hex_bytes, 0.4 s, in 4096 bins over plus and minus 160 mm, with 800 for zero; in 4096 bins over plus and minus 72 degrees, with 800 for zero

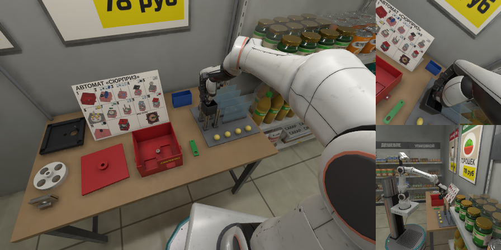R 85 475 545, -3 100 -3, -37 2 93, 0, tips 21 57 176, 33 75 178, 8 76 177, -15 61 79, -31 59 72. Base. Camera 722, 0 77 64, 100 0 0

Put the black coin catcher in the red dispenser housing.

CC372DA1381682B81BFFC800800800800800800800800800800800800800800800800800800
